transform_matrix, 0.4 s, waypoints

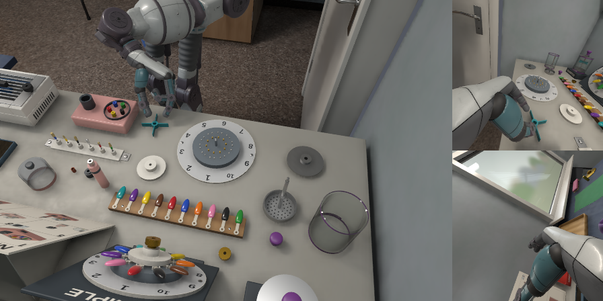R 657 -81 360, 69 73 5, 73 -68 -13, 119, tips 21 -14 152, 30 130 154, 6 130 155. L 425 311 38, 59 34 -73, 50 -86 0, 15, tips 22 -34 153, 23 -84 155, 8 -54 93. Base. Camera 833 797 670, -50 -31 -81, -53 85 0
right matrix: 0.058 0.725 0.686 0.657 -0.121 -0.677 0.726 -0.081 0.991 -0.125 0.048 0.360; gripper: 0.119; thumb: 0.021 -0.014 0.152; index: 0.030 0.130 0.154; middle: 0.006 0.130 0.155
left matrix: 0.635 0.503 0.587 0.425 0.370 -0.865 0.341 0.311 0.679 0.001 -0.734 0.038; gripper: 0.015; thumb: 0.022 -0.034 0.153; index: 0.023 -0.084 0.155; middle: 0.008 -0.054 0.093
base: 0.000 0.000 0.000

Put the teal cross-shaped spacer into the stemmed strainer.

right matrix: 0.058 0.725 0.686 0.656 -0.121 -0.677 0.726 -0.081 0.991 -0.125 0.048 0.360
left matrix: 0.635 0.503 0.587 0.424 0.370 -0.865 0.341 0.309 0.679 0.001 -0.734 0.015; gripper: 0.001; thumb: 0.022 -0.036 0.153; index: 0.023 -0.080 0.155; middle: 0.008 -0.055 0.093
